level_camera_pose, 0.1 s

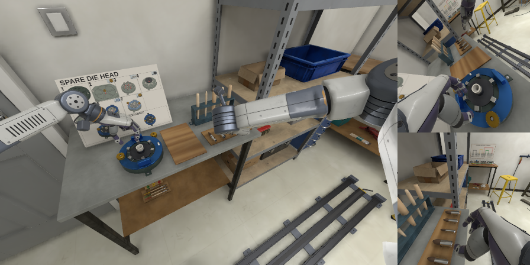R 135 412 476, -17 82 55, 95 0 30, 28, tips 15 17 124, 15 77 125, 6 44 74, -10 40 66, -21 39 59. L -288 443 433, -1 100 -1, -87 -1 -49, 42, tips 15 -18 124, 24 -76 125, 6 -75 125, -10 -40 66, -21 -39 59. Base. Head 0 43. Camera 1380, 0 68 73, 100 0 0
R534603369483582555595500530028t500500500i500500500m500500500r500500500l500500500 L428611358499600499413499451042t500500500i500500500m500500500r500500500l500500500 B500500500 E500500

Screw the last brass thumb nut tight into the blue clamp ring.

R534603369482582555595500530028 L432611365500600500436500424042t500500499 E499500
